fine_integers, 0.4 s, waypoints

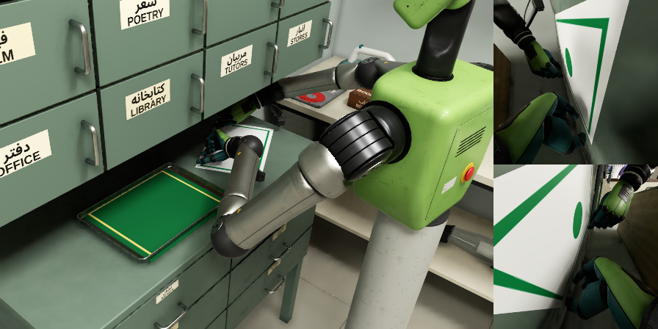R 762 -77 868, 77 29 -57, -34 94 1, 17, tips 15 24 124, 15 69 126, 6 44 74, -10 40 66, -22 39 60. L 627 105 866, 66 51 -55, -61 79 0, 17, tips 15 -25 124, 16 -69 125, 6 -44 74, -10 -40 66, -21 -39 60. Camera -371 928 1706, 58 -59 -55, -67 -73 8
76156,-7653,86841,-3727,21519,2131,1691,1478,2423,12418,1527,6878,12550,628,4350,7449,-1012,4022,6570,-2167,3899,5994,62706,10487,86650,-7020,20671,3755,1686,1516,-2454,12397,1550,-6926,12484,599,-4354,7416,-1014,-4025,6585,-2095,-3909,5961

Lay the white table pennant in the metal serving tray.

76171,-7666,85792,-3691,21442,2173,1692,1464,2427,12420,1510,6910,12553,695,4350,7411,-1017,4026,6560,-2077,3861,5939,62733,10515,85585,-7021,20673,3748,1728,1522,-2388,12392,1534,-6948,12485,583,-4328,7492,-1022,-4040,6574,-2074,-3863,5938
